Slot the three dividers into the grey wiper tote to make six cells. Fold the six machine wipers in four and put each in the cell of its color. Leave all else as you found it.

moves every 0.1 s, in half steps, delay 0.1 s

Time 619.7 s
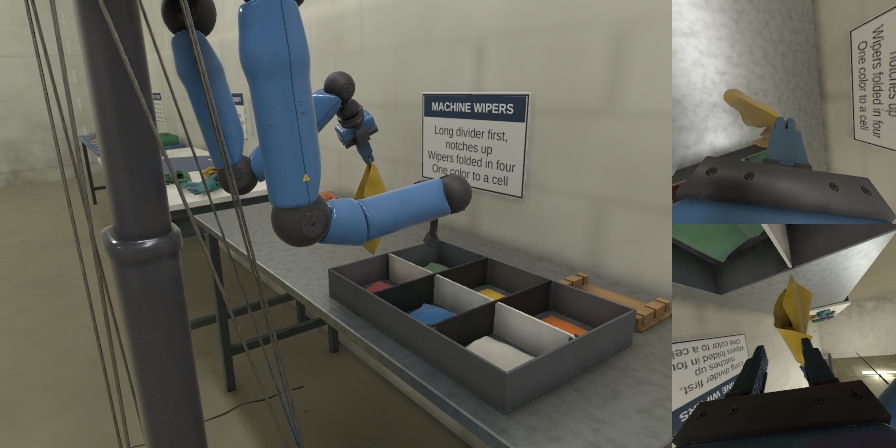C516 R539573533477534591403500475048e482551442 L519551579531583546589457518002e438549537

hold
hold
hold
hold
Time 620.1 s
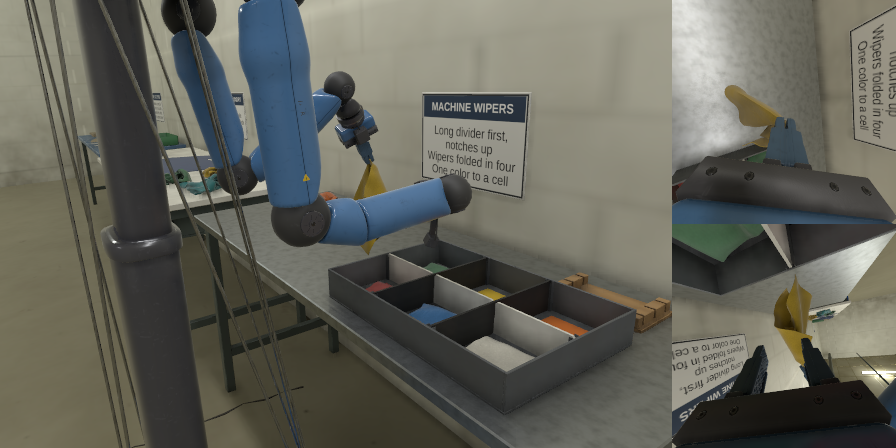C516 R539573533477534591403500475048e482551442 L519551579531583546589457518002e438549537

hold
hold
hold
hold
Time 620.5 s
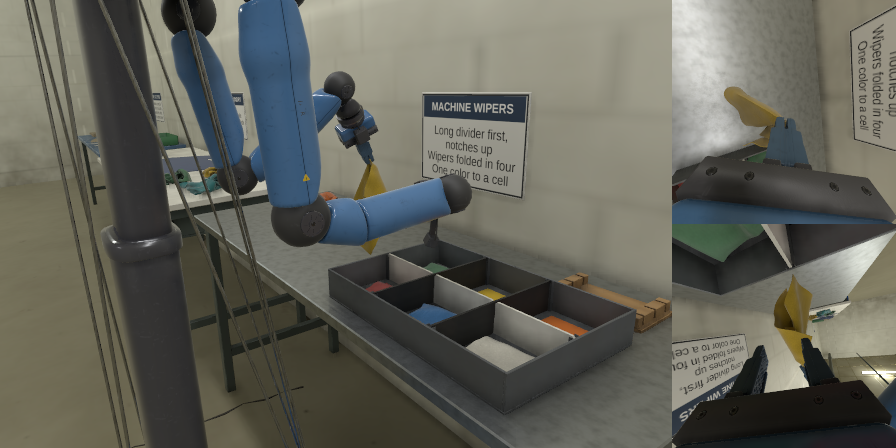C516 R539573533477534591403500475048e482551442 L519551579531583546589457518002e438549537

hold
hold
hold
hold
hold
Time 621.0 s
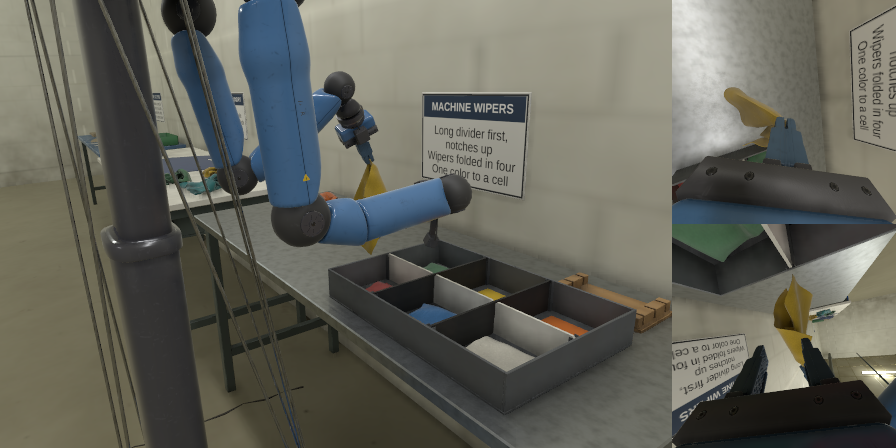C516 R539573533477534591403500475048e482551442 L519551579531583546589457518002e438549537

hold
hold
hold
R497500503500502500500 L501500502503502503500
R497500505500504500500 L504500502505502506500
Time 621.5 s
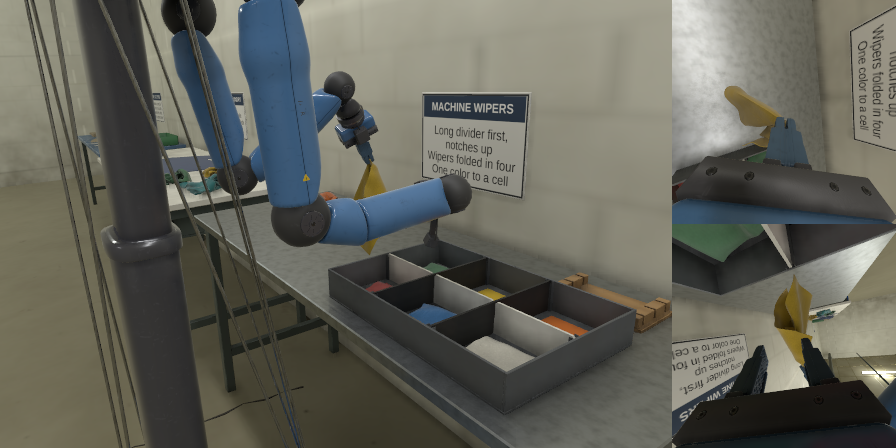C516 R539573533477534591403500476048e482551442 L519551579530583546589458517002e439549537

R497500505500506500500 L506500501508504509500
R496500508497508500500 L507500502510506512500
R496502511497508500500 L509500505513506516500
R496502514497510500500 L511502507514508520500
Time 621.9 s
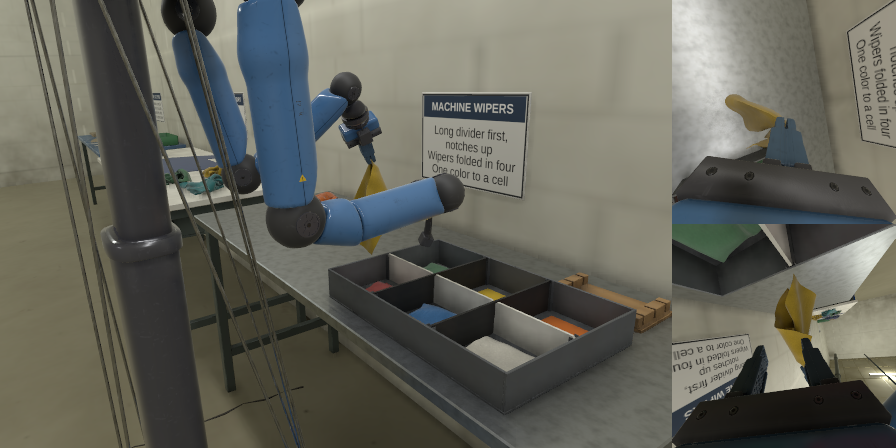C516 R538573535481535592402500480048e480551441 L521552580525583550593464512002e441549537

R493502513497512500500 L511502507515510521500
R493500513497512500500 L511500507515508521500
R494500512500512500500 L509500505514508520500
R494500512499512498500 L509500505514510520500
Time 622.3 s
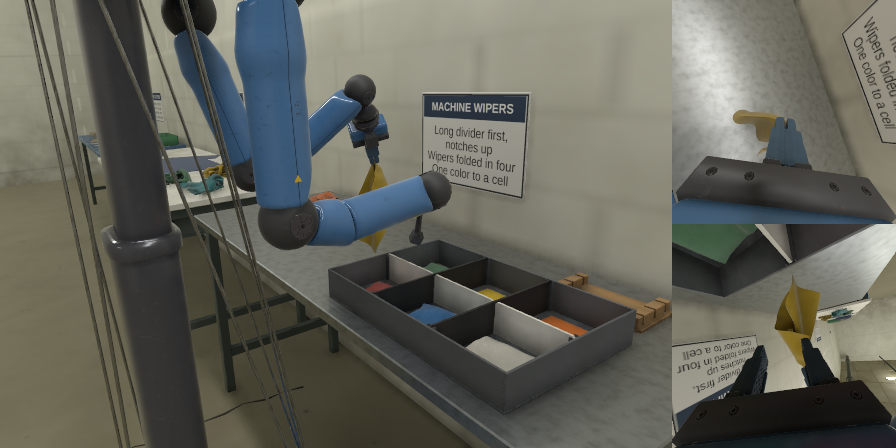C516 R537574538490537592401500490048e476551439 L523552581515579559598481502002e447547536

R493502513497512500500 L512500506516510520500
R493502513497512500500 L512500506516508520500
R494500512497512500500 L512500506514508520500
R494500512498510501500 L512498506514508520500
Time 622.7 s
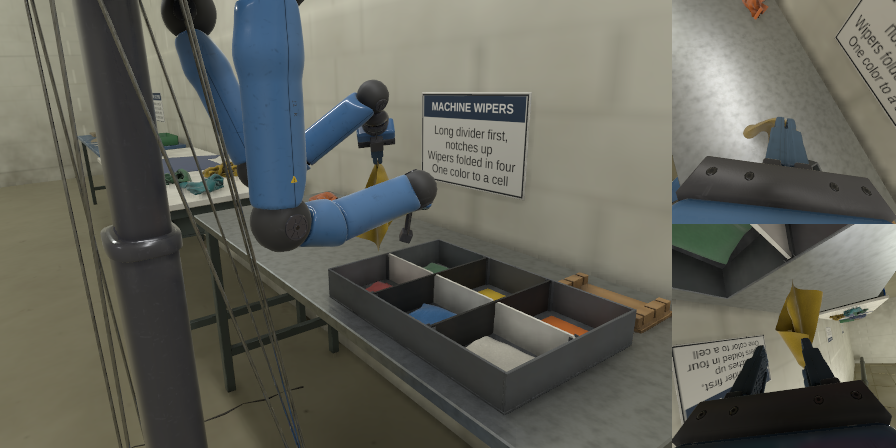C516 R535574541499539592400500499048e474551437 L526552583507574567600497494002e452546536

R494502512498508501500 L509498505514508517500
R495500509499508498500 L508500504511506514500
R497500505499506498500 L505500503507504512500
R498500504500504500500 L504500502505504509500
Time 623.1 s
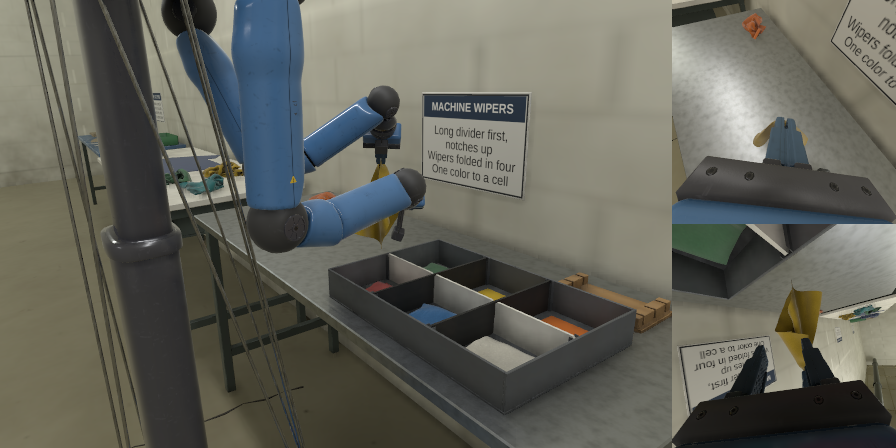C516 R534575543505540591400500505048e473550435 L528552584502568573599509489002e455545535

hold
hold
L500498500
hold
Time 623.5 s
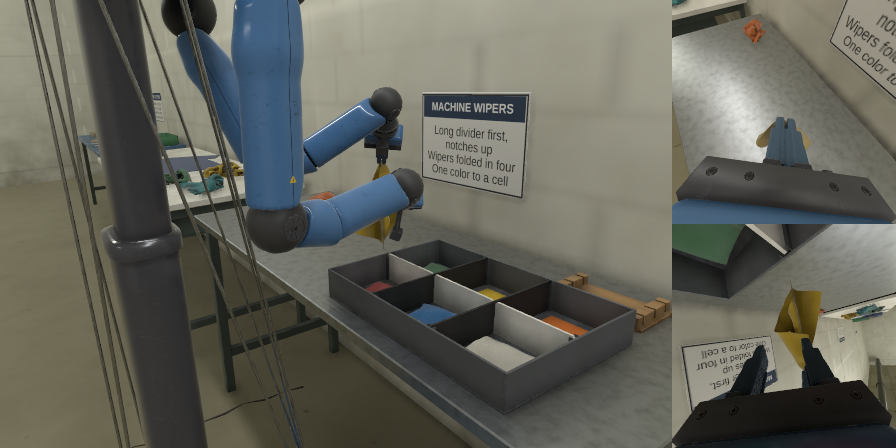C516 R534575544505540591400500506048e473550435 L528552584501568574599511488002e455545535

hold
hold
hold
hold
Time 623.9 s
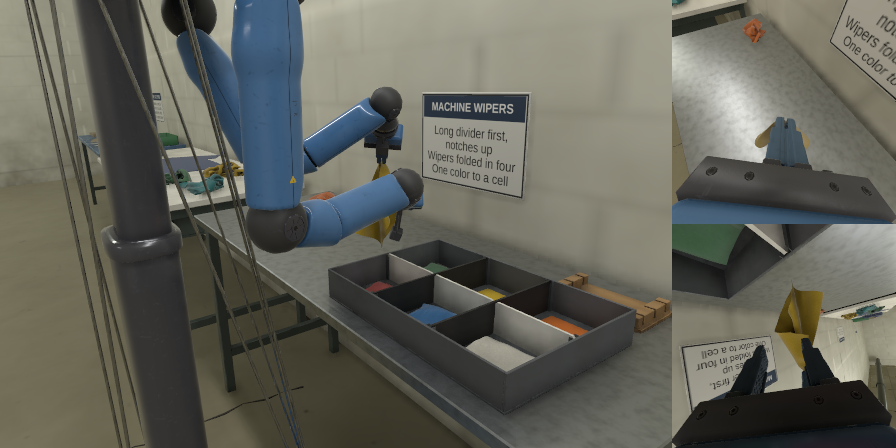C516 R534575544505540591400500506048e473550435 L528552584501568574599511488002e455545535

hold
hold
hold
hold
hold
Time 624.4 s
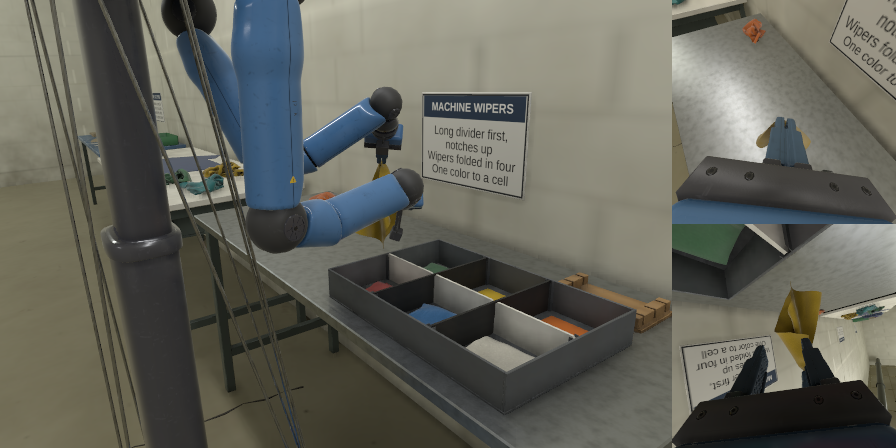C516 R534575544505540591400500506048e473550435 L528552584501568574599511488002e455545535

hold
hold
hold
L498500501499498496500
R499500498 L497500500495496491500
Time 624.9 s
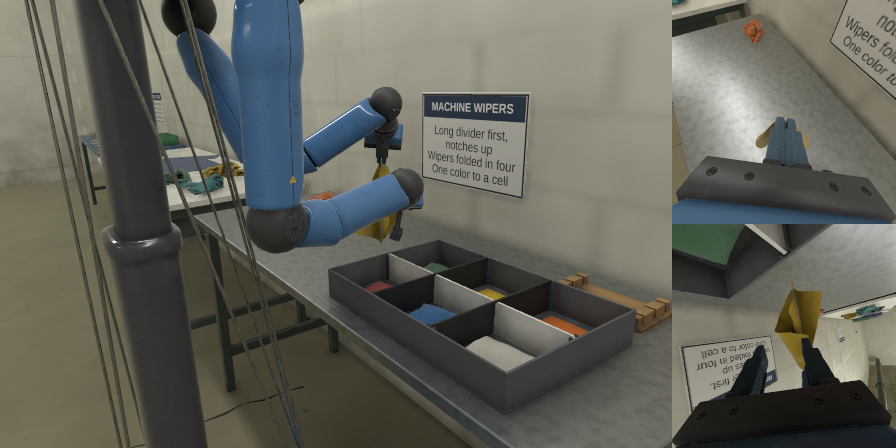C516 R534575544505540591400500506048e473550435 L528552584502568573599509489002e455545535

R500500497 L496500498491494486500
R502498496500498500500 L494500499490490482500
R502498493500496500500 L493500501490488478500
R502500493500496500500 L493498501487488474500
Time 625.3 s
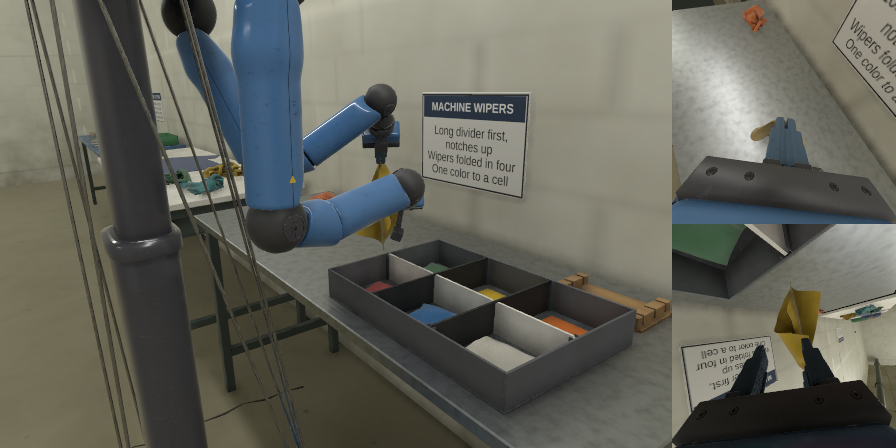C516 R535574543504540592400500505048e473550435 L528552584506572569600498494002e453545536

R501500494500496500500 L493498498484486471500
R502498493502496499500 L493498498484486471500
R502498493 L493500501484486471500
R502500493501496502500 L494498499486486470500
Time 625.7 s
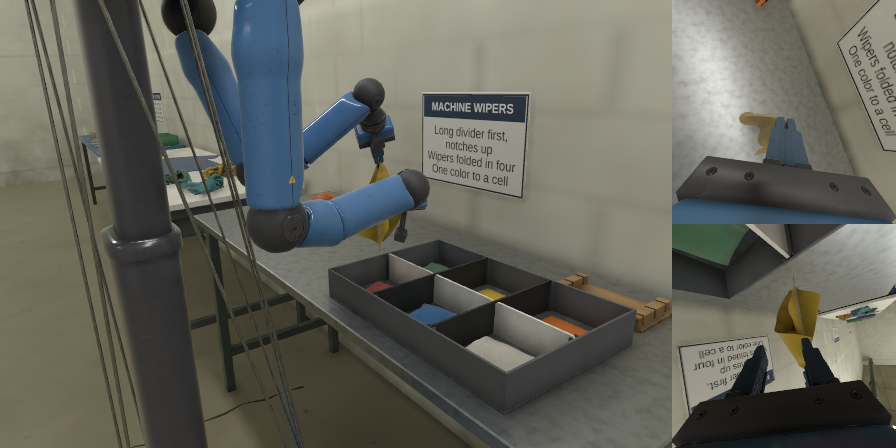C516 R535574541502539592400500502048e473550436 L526552584515577562597477506002e449546537

R502500493 L493498498486486470500
R503500495500496500500 L494498499484486471500
R502500493502496499500 L493498501484486471500
R502500493502496499500 L494498499484486471500
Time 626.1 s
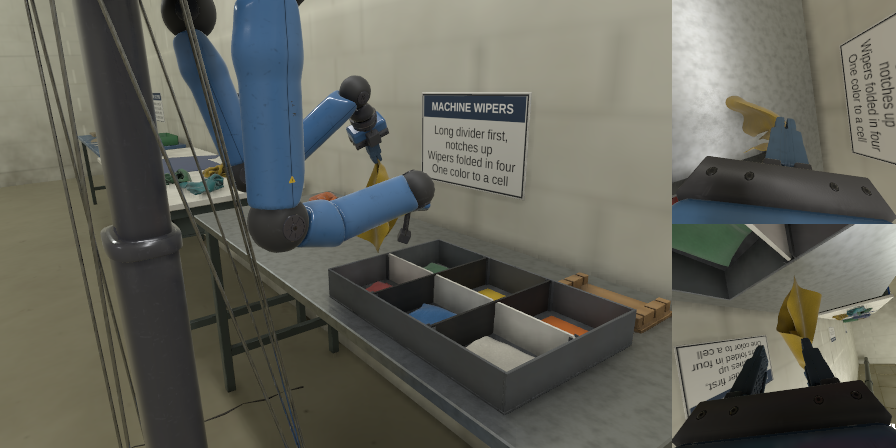C516 R536574540499539592400500499048e473551437 L525552584528579554586455522002e443548537

R501500494500496500500 L494496499484486471500
R503498495500496500500 L494496499486486470500
R502500493 L494496499487486472500
R501500494501496502500 L494496499486486473500
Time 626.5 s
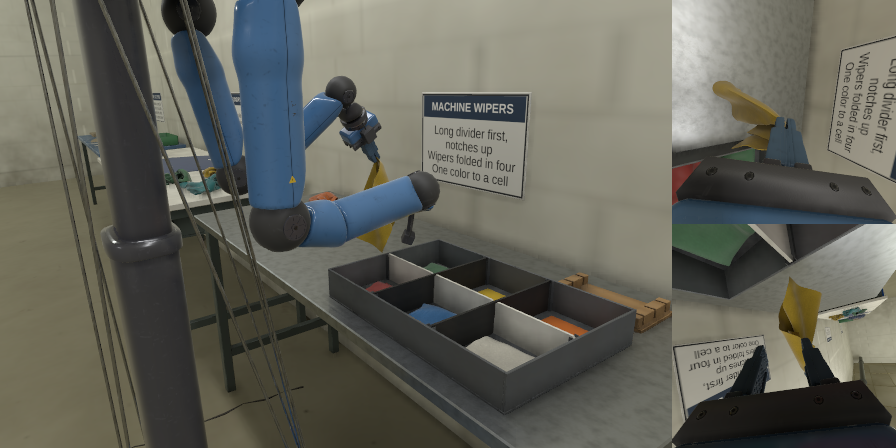C516 R536574539496538592400500496048e474551437 L523551583538578549574442535002e438549537

R501500494 L494498499483482475500
L494500499482478478500
L496500498482478481500
L499500498481478482500
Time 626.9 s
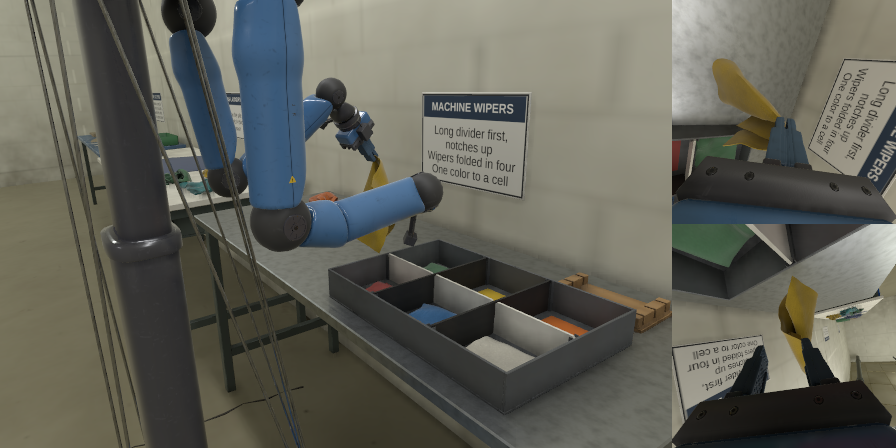C516 R536575538495538592400499494048e474551438 L522551583546577545554436555002e432550536

L499500498478478482500
L496500498478478482500
L496498498481476482500
L496498498481476482500
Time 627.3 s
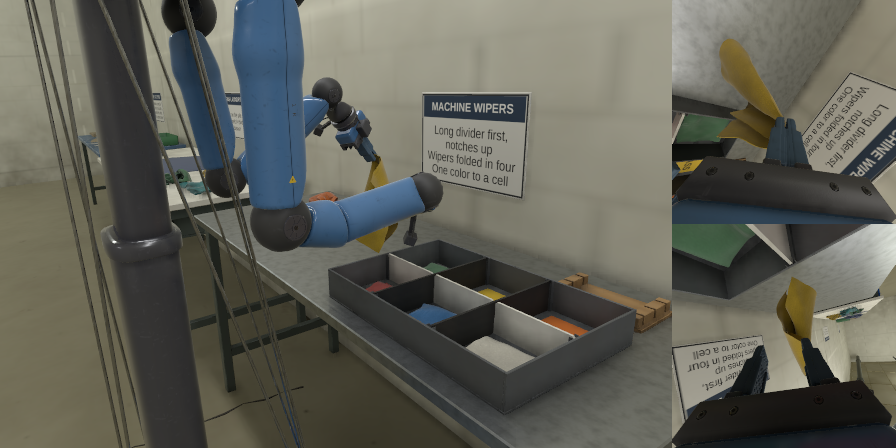C516 R536575538495538592400499494048e474551438 L522551583548577541537440571002e431550536

L497500497481478482500
L499500498481478482500
L499500498481476482500
L497498500479476484500
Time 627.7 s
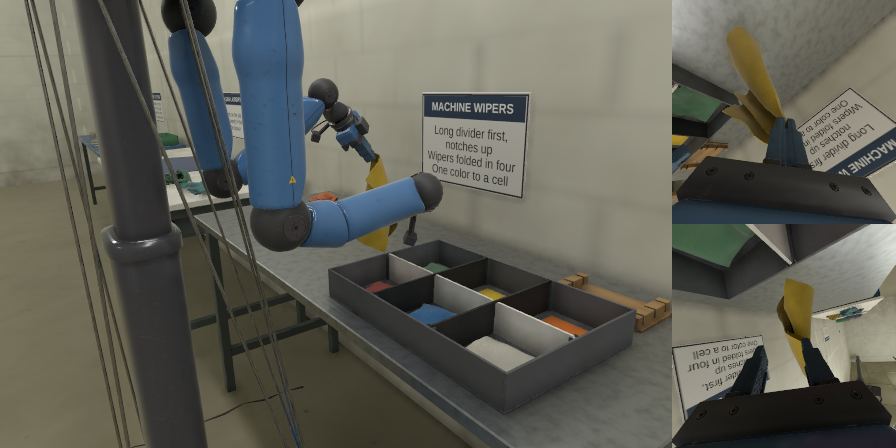C516 R536575538495538592400499494048e474551438 L521551583552576538512449585002e429550535

L497498500479478484500
L496500498481478482500
L497500497485480484500
L499498498487484487500
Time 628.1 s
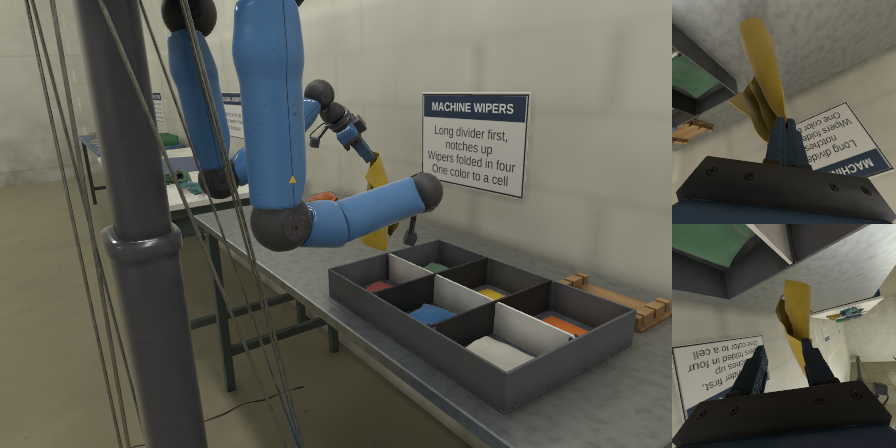C516 R537575538495538592400499494048e474551438 L521551582555575536494461592002e427551535

L500498500490488490500
L498500501492492493500
L500500500495496497500
hold
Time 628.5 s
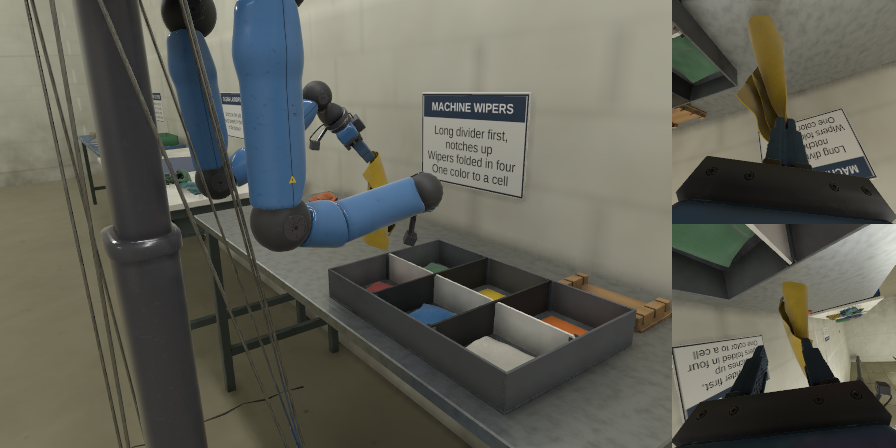C516 R536575538495538592400499494048e474551438 L521551582557574535484468593002e426551534

hold
hold
hold
hold
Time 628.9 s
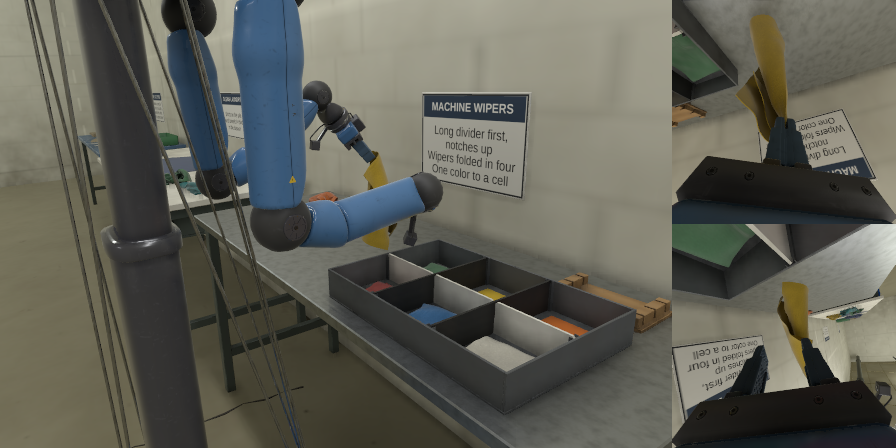C516 R536575538495538592400499494048e474551438 L521551582557574535484469594002e426551534

hold
hold
hold
hold
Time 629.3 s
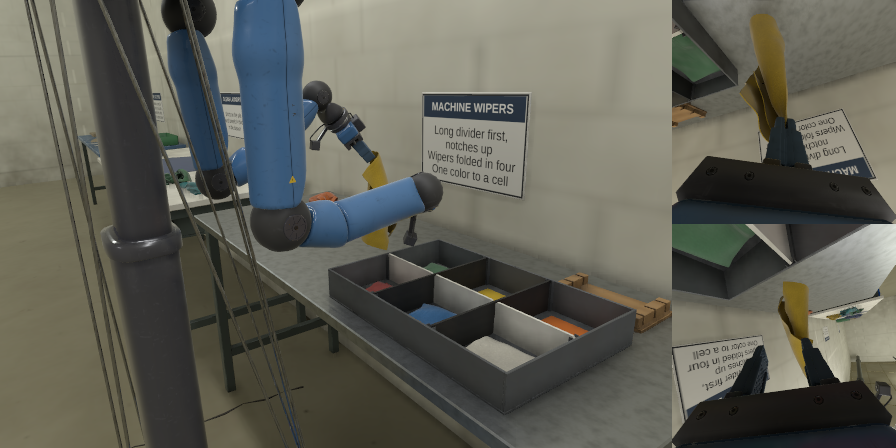C516 R536575538495538592400499494048e474551438 L521551582557574535484469594002e426551534

hold
hold
hold
hold
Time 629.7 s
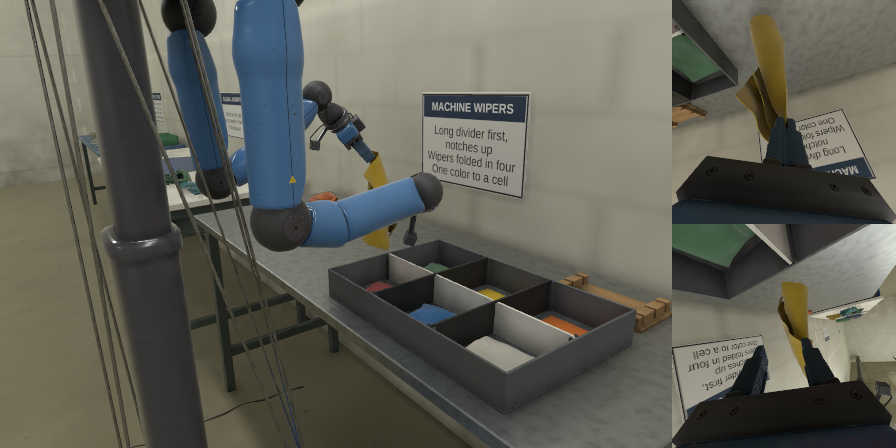C516 R536575538495538592400499494048e474551438 L521551582557574535484469594002e426551534

R494496502502504499482
R489490506504508499500
R482486510507510499500
R474484513507514499500
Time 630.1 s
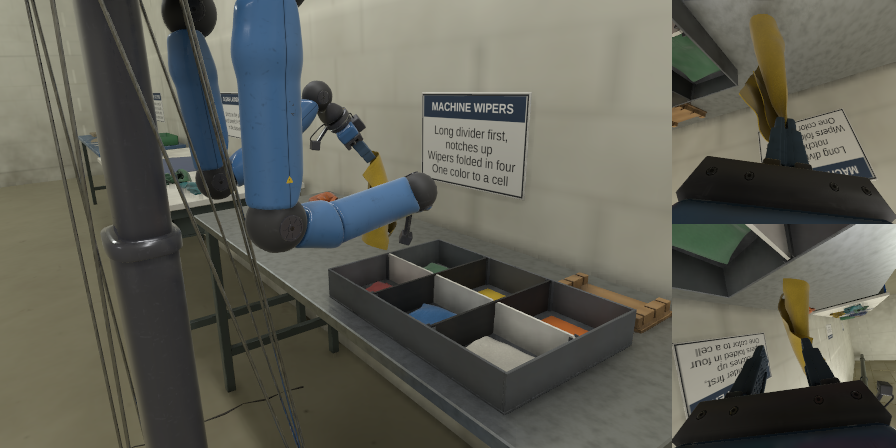C516 R534573539500535594400500499048e471550435 L521551582557574535484469594002e426551534

R470482517509520498500
R467478519512522498500
R464476519513524497500
R465476518513524497500
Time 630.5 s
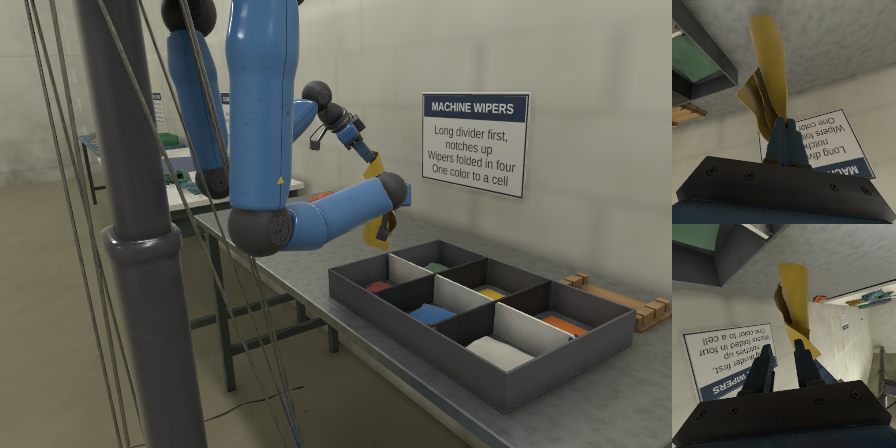C516 R527568543516528595401501516030e467549426 L521551582557574535484469594002e426551534

R470480520512522498500
R475484520510520500500
R480486519509516498500
R484490515506512498500
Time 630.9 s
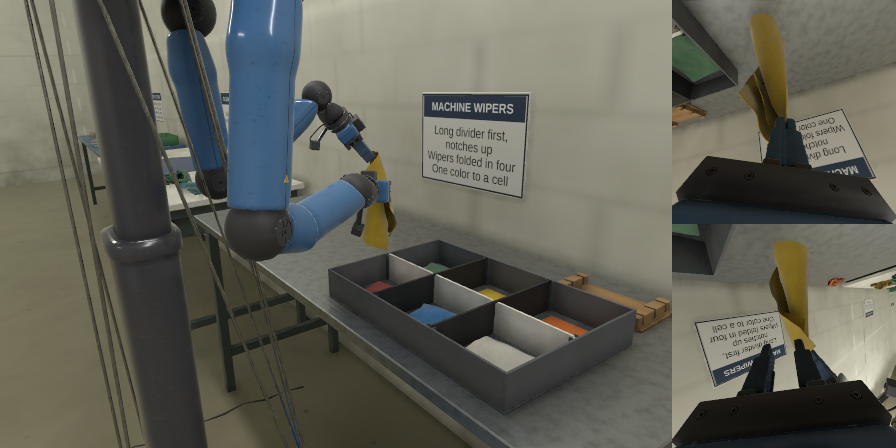C516 R521565548530520593405501531030e469548421 L521551582557574535484469594002e426551534

R489492514506508498500
R490494513504508499500
R489496512504508499500
R489492512506508498500
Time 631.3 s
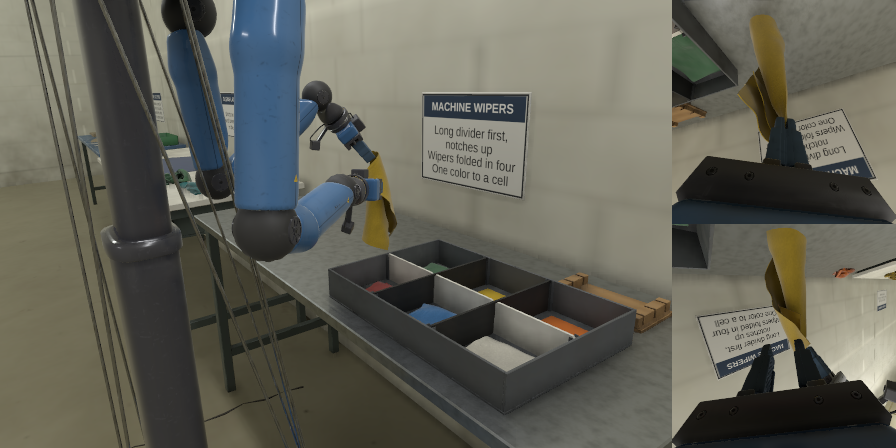C516 R519563550537517592407501537030e472548421 L521551582557574535484469594002e426551534

R489494514504508499500
R487494519506510498500
R488494520506512498500
R488490520506512498500
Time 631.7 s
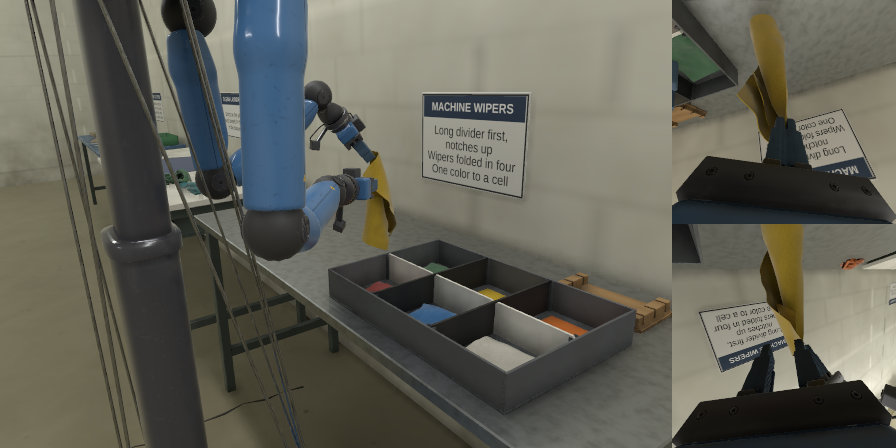C516 R516562554543512589410501544030e475549424 L521551582557574535484469594002e426551534

R488488520507514497500
R486490521507514497500
R488492520506512498500
R490494513506508498500
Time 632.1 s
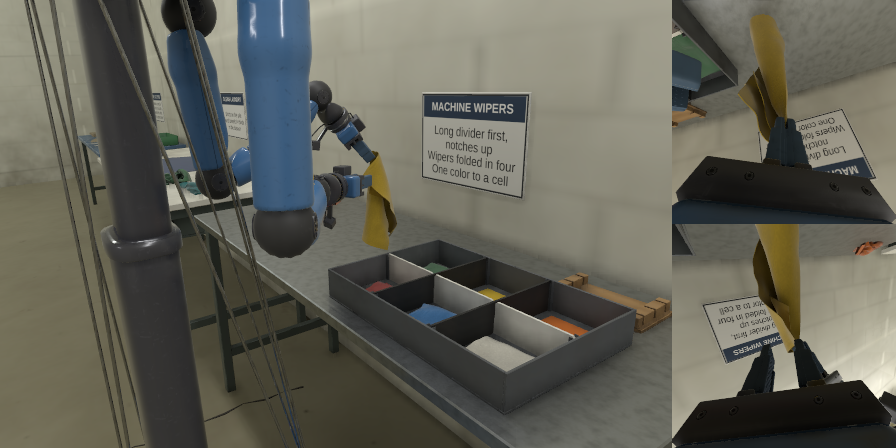C516 R513560559552506585415500552030e477550429 L521551582557574535484469594002e426551534

R495496507
hold
hold
hold
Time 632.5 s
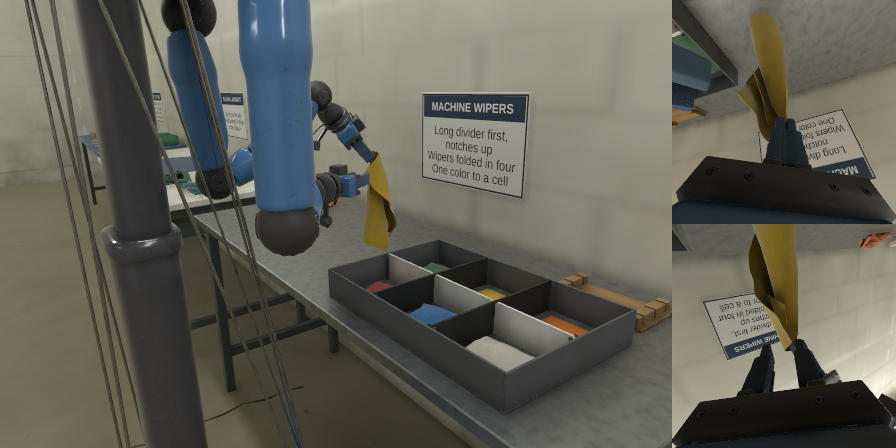C516 R513559560554505584416500554030e478550431 L521551582557574535484469594002e426551534

hold
R502500506499504498496
R504500515497506497500
R503500523497508497500
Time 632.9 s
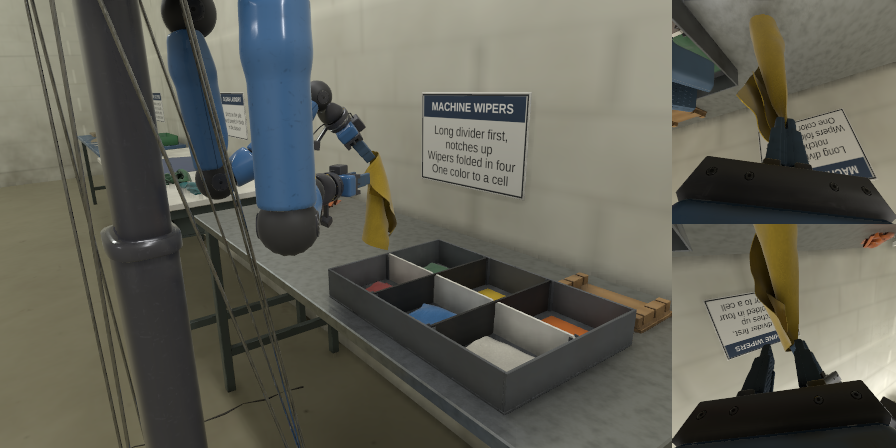C516 R513559561555505583417501555030e478550432 L521551582557574535484469594002e426551534

R506500529496512495500
R511500530495514494500
R514500527493512495500
R517502525495512497500
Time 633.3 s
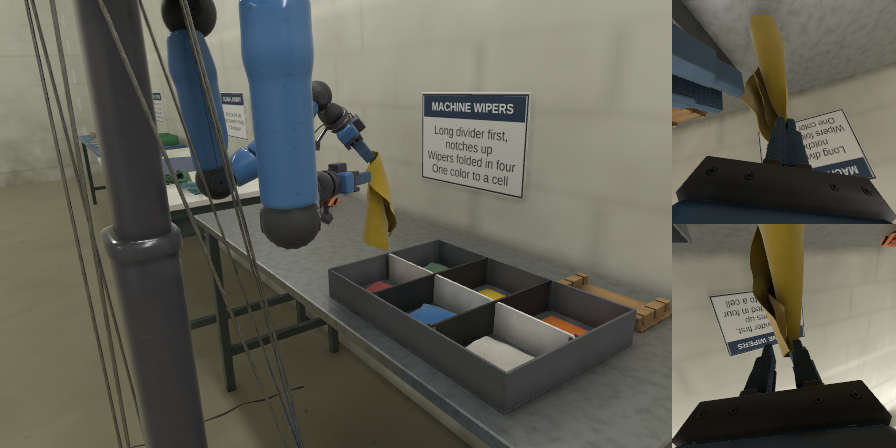C516 R515560568563505577423507563026e478551442 L521551582557574535484469594002e426551534

R522502521496512495500
R521500516496510495500
R514500511496506495500
R507500505
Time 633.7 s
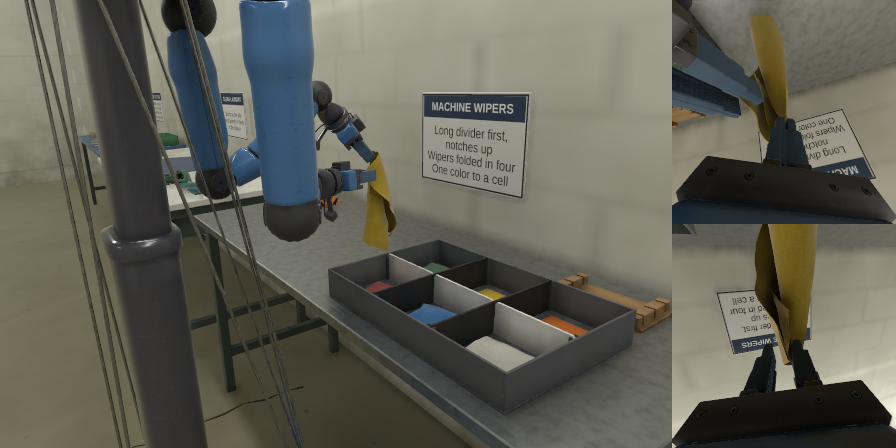C516 R519560572569505572428511568026e478550449 L521551582557574535484469594002e426551534

hold
hold
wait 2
R500500500500500500474
hold
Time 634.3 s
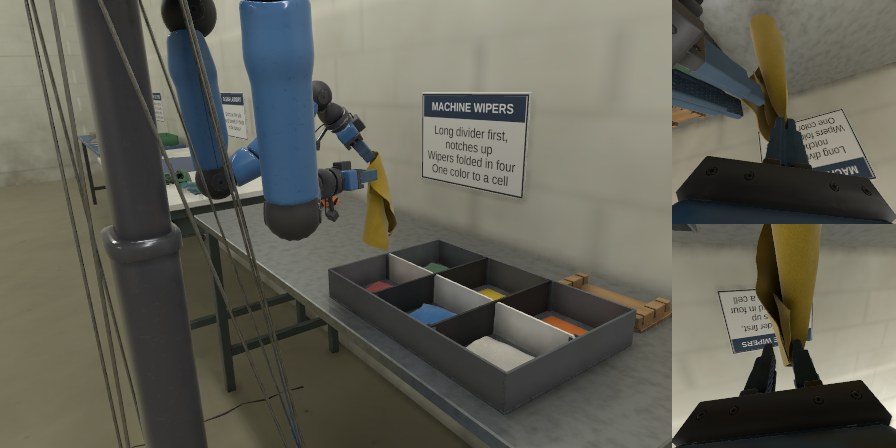C516 R520560572569505572428512568026e478550449 L521551582557574535484469594002e426551534

hold
hold
hold
hold
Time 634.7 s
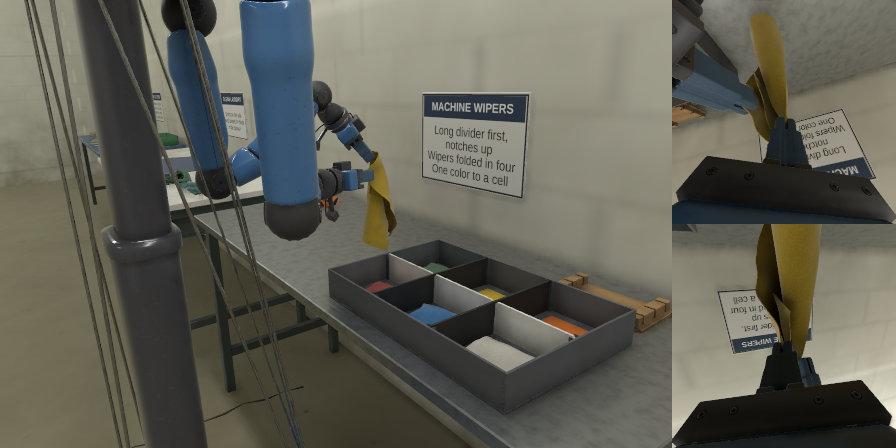C516 R520560572569505572428512568002e478550449 L521551582557574535484469594002e426551534

hold
hold
hold
hold
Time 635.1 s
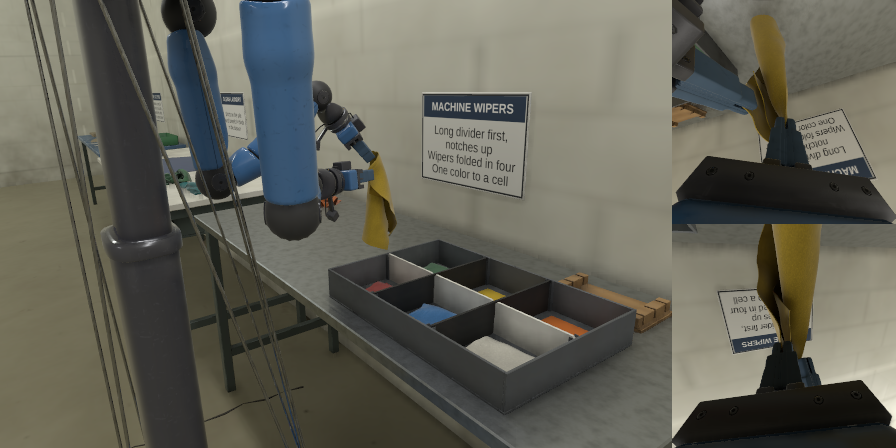C516 R520560572569505572428512568002e478550449 L521551582557574535484469594002e426551534

hold
hold
L499500498500500500528
hold
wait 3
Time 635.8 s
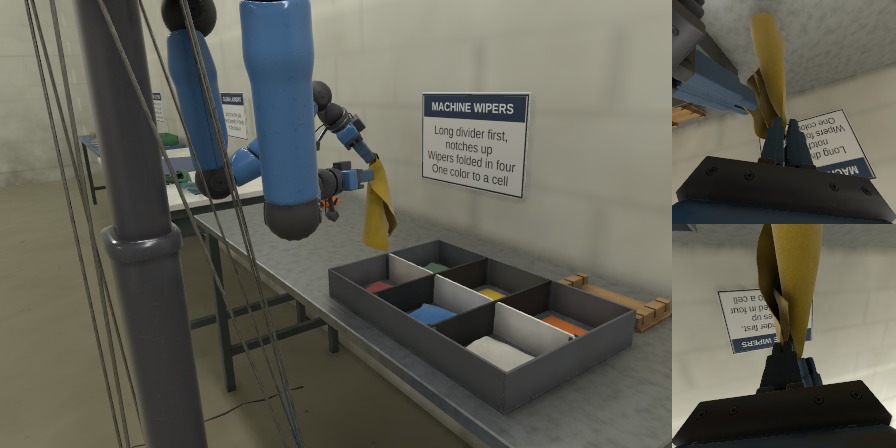C516 R520560572569505572428512568002e478550449 L521551582557574535484469594024e426551534

hold
hold
hold
hold
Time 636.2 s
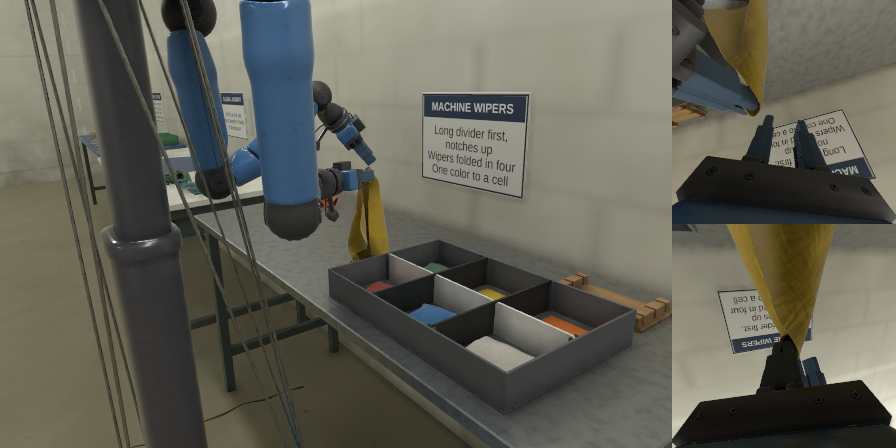C516 R520560572569505572428512568002e478550449 L521551582557574535484469594030e426551534

hold
R500498500 L497496503
R501498502497500500500 L491490505
R503496500495500497500 L484482505
